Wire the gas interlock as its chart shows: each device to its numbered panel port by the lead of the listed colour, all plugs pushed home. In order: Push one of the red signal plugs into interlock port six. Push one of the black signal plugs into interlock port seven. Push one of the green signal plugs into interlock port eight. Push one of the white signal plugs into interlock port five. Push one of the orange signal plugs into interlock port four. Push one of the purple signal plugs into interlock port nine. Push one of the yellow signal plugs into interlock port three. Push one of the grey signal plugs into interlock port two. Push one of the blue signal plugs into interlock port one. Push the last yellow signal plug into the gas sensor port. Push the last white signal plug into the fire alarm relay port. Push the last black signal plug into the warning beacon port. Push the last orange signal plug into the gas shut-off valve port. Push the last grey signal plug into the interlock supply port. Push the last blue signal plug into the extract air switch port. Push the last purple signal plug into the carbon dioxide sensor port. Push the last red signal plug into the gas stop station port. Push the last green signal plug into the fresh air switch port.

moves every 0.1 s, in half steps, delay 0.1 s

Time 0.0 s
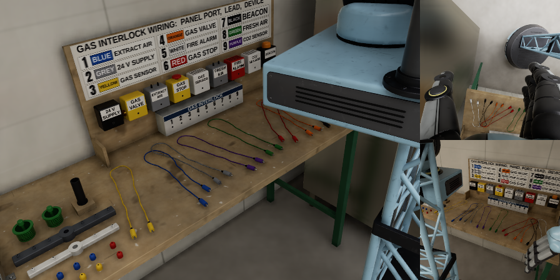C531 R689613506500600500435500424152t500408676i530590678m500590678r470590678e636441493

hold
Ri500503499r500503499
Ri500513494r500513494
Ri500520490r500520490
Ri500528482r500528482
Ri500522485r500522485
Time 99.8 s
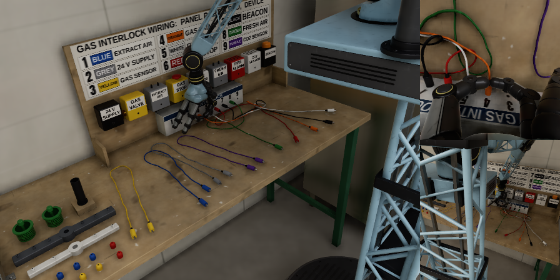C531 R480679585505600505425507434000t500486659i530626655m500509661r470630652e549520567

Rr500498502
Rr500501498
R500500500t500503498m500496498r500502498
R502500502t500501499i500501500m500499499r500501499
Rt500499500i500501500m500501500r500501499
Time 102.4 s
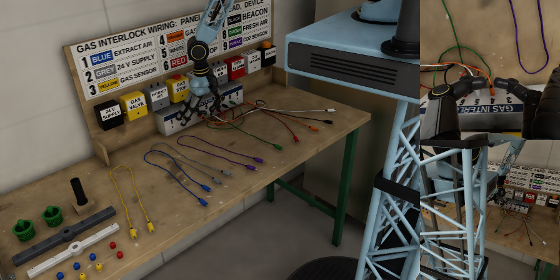C531 R487667574504600504408506460013t500481658i530625657m500517661r470622660e548503565

R535462425500574502500e438410439
R537468421502572502500e440420435
R539474423502572502500r500503497e442436435
R537482421502570502500e432446426
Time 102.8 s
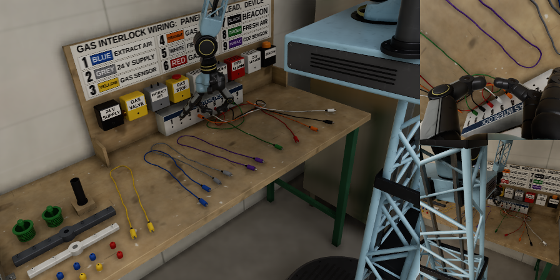C531 R494659558503600503401503513013t500481658i530625657m500517661r470621660e535483552

R532486419502568502500e425454416
R532492419502566500500r500503497e421470411
R533494421502564500500
R535498421502566500500r500503497
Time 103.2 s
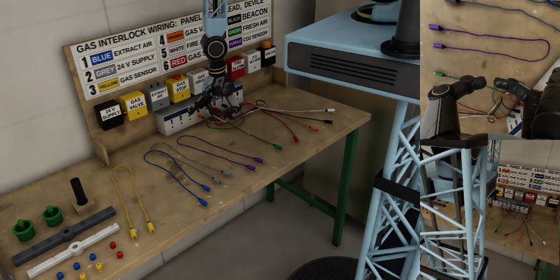C531 R502656539503600503423501564013t500481658i530625657m500517661r470619662e515472529

R534502419504570500500r500503497
R535504421504572500500r500503497
R533508421504572498500r500503497
R535512425504572498500
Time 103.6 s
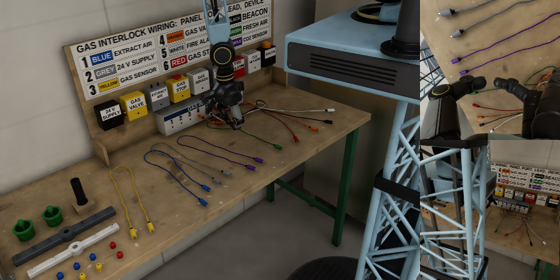C531 R509657525504600503461499592013t500481658i530625657m500517661r470617664e504472515

R532516430504572498500
R528518434504572498500
R525520443503572496500r500506495
R524522453503570496500
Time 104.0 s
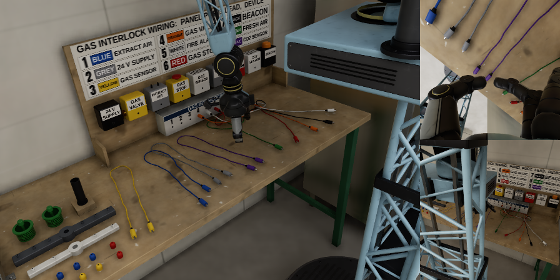C531 R516660511508600503514496599013t500481658i530625657m500517661r470616665e497475505

R520522463502564498500
R515520474502552498500r500505496
R510516485500540498500r500505496
R505510489500526498500r500505496
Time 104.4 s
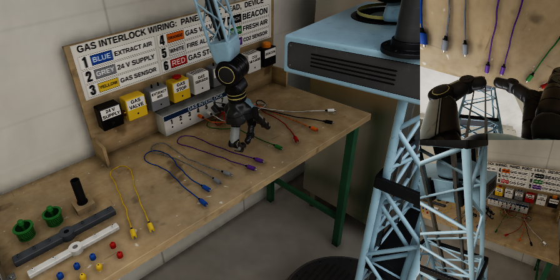C531 R520665504511599501555493583013t500481658i530625657m500517661r470620662e494481506

R502504496500512500500r500504496
hold
hold
hold
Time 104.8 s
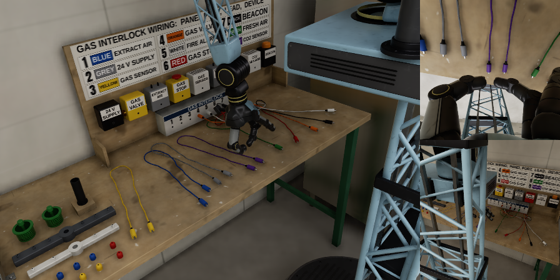C531 R520666503511599500562493578013t500481658i530625657m500517661r470624658e495482507

R498514502
R498532504
R497550506
R497562508
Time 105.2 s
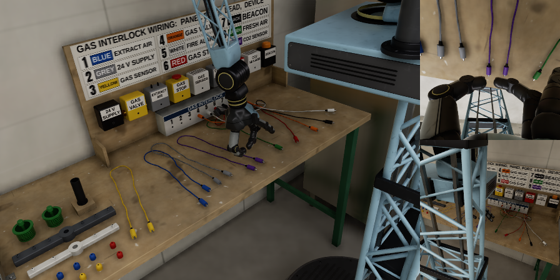C531 R520670503512599500562493578013t500481658i530625657m500517661r470624657e494485508

R497566506e480570502
R498562504e482564500
R500548500e488550501
R502532500e494534503
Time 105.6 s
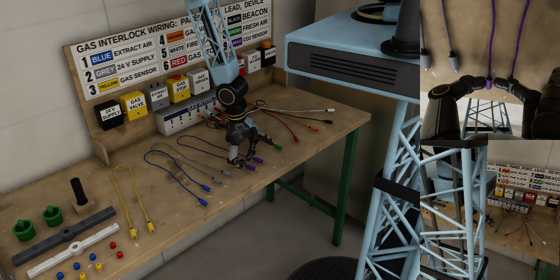C531 R519683504512599499562493579013t500481658i530625657m500517661r470624657e490499510

R500518500502498502500e496518500
R500508500e498512498
hold
R500500500
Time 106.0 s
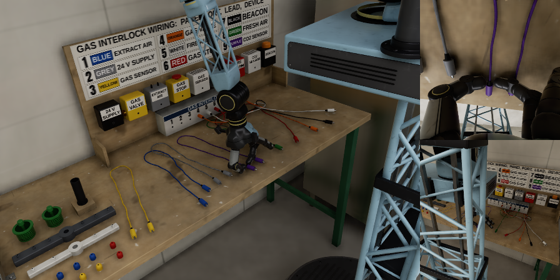C531 R519687504511599500561493579013t500481658i530625657m500517661r470624657e490504510

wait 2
Rt500503500m500496499
Rt500505500m500494499
hold
Rt500504500m500495500
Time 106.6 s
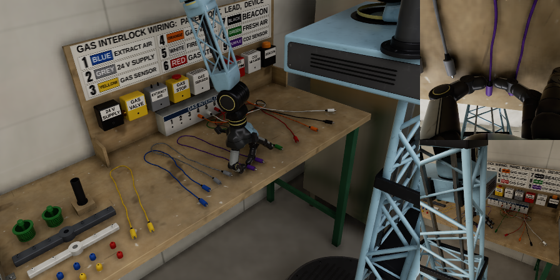C531 R519687504511599500561493579007t500484658i530625657m500513660r470624657e489504510

Rt500504500m500495500
Rm500499500
Rt500502498i500498501m500495497r500498502
Rt500503498i500496503m500494497r500495505
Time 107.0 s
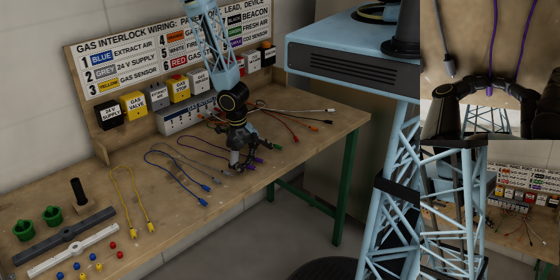C531 R519687504511599500561493579001t500486658i530625657m500511661r470624657e489504510

Rt500502498i500496503r500494505
Ri500494505r500494505
Rr500498502
Ri500495504r500497502
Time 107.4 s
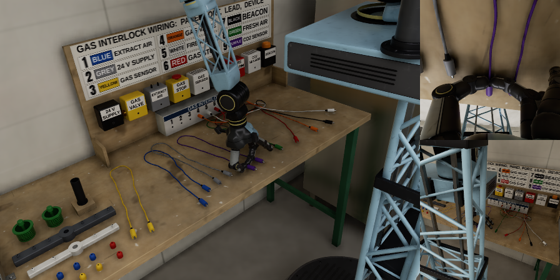C531 R519687504511599500561493579000t500486658i530620660m500510660r470618662e489504510

R500496500
R500492500r500499500
R500484500r500499500
R500474500
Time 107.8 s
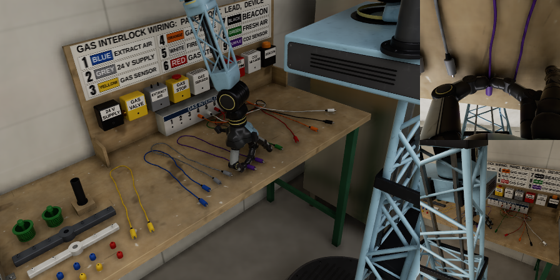C531 R519686504511599500561493579000t500486658i530616664m500510660r470616664e490503510

R500468500
R500466500
R502472500
R500478502
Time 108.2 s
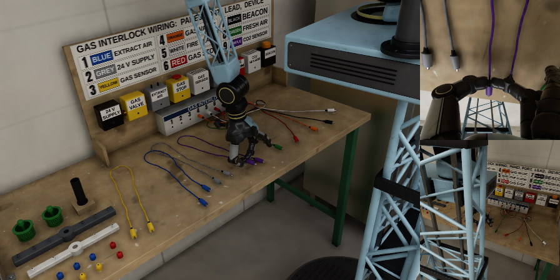C531 R519680504511599500561493579000t500486658i530616664m500510660r470615664e491497509

R500488502
R502494500
hold
hold
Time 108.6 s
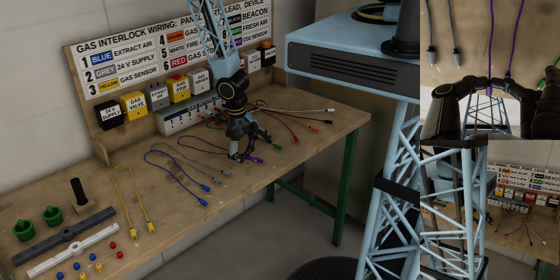C531 R519677504511599500561493579000t500486658i530616664m500510660r470615664e491494509

hold
hold
Ri500510492r500507495
R500500500
Ri500509492r500507495
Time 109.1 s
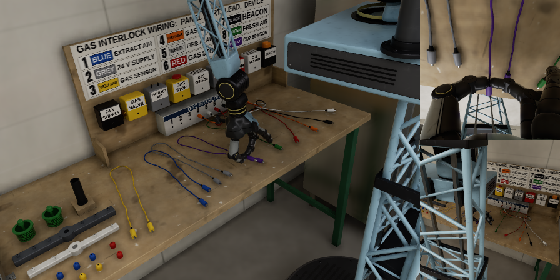C531 R519677504511599500561493579000t500486658i530620661m500510660r470618662e491494509

Rr500506495
R500500500r500505496
Ri500501499
hold
hold
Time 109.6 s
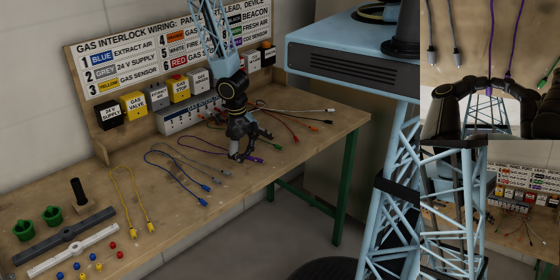C531 R519677504511599500561493579000t500486658i530626655m500510660r470627655e491494509

hold
R500488504500488500500
R501476510502474498500
R504464520504460498500
R508460529504448498500
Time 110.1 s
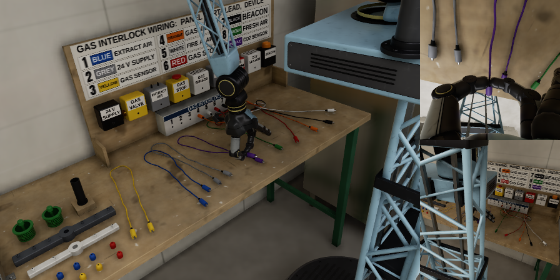C531 R519674506512599503550492586000t500486658i530626655m500510660r470626655e491492507

R512456545504436500500
R515456561506430499500
R519460572506428499500e496478470
R522468580506428499500
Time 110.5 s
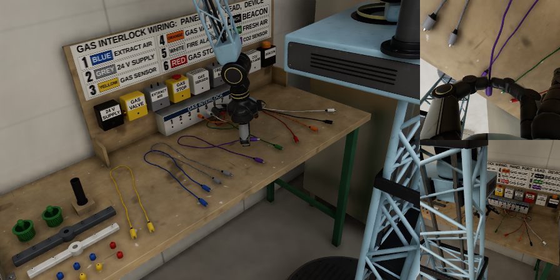C531 R522664519508599512498488599000t500486658i530626655m500510660r470626655e490483498

R525474590506428501500
R526478598506430503500
R528484601506430503500e500522518
R529492605506428503500
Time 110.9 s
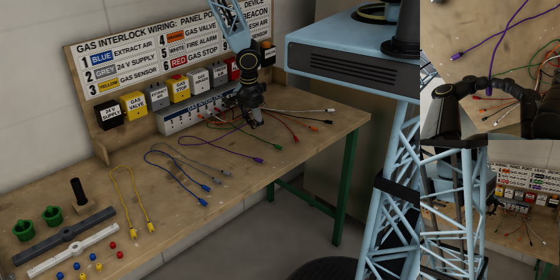C531 R527659536500599517454485588000t500486658i530626655m500510660r470626655e491483500

R529498609507428505500
R528500615505430505500
R528506615503430506500e523550572
R526512616503428506500e527558575
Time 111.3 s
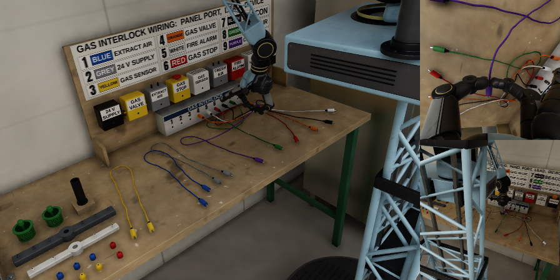C531 R532659559487598517416480551000t500486658i530626655m500510660r470626655e493490510

R524516612503428508500e534562578
R522520612501430508500e540562580
R519524608501430506500e546566579
R517528603501428506500e545568571
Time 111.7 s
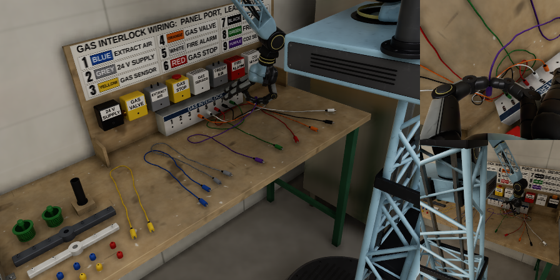C531 R537662583476597507403476501000t500486658i530626655m500510660r470626655e500502527

R512530595499428506500e546572565
R506534586497430506500e550574562
R501536576497434506500e547572553
R496536565499440506500
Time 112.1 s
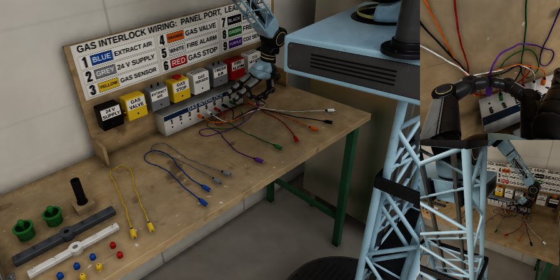C531 R538669601472596491417471452000t500486658i530626655m500510660r470626655e510518541

R490538550500460504500
R487538540500480502500
R485530526
R486518516
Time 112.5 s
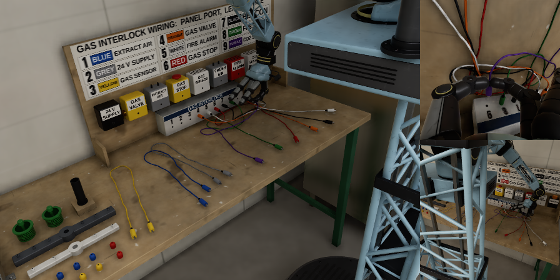C531 R536678612474595482433469433000t500486658i530626655m500510660r470626655e518533548

R487510508
R489508505
R492506503
R496504502
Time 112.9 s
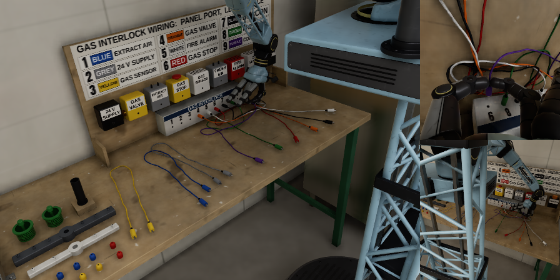C531 R534680613473595483433469433000t500486658i530626655m500510660r470626655e518534548

hold
R498500500
hold
hold
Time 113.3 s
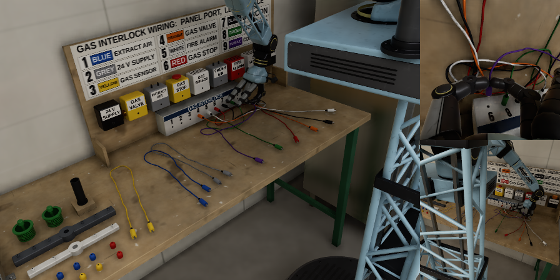C531 R533680613473595483432469433000t500486658i530626655m500510660r470626655e518535548

hold
R495498507
R490494513
R482494518
R480494521
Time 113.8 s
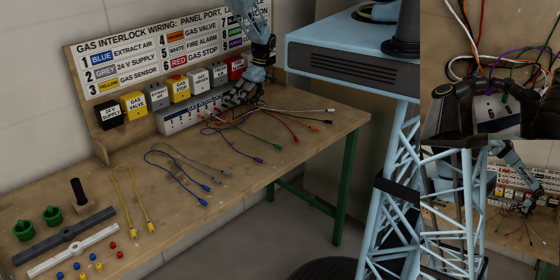C531 R532679615473595483432469433000t500486658i530626655m500510660r470626655e519535548

R480496521
R484500516
R489502511
R493504507
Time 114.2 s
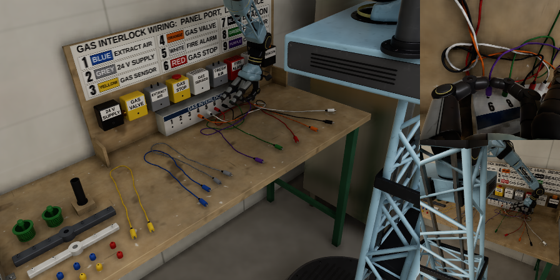C531 R528679619473595483432469433000t500486658i530626655m500510660r470626655e519536549

R493504505
R493504505
hold
R496500502
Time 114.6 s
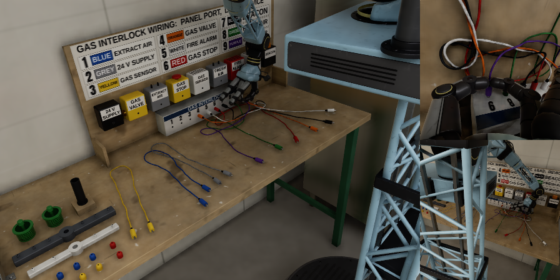C531 R527680620473595483432469433000t500486657i530626655m500510660r470626655e520538549

hold
hold
hold
R496498500
R496498498
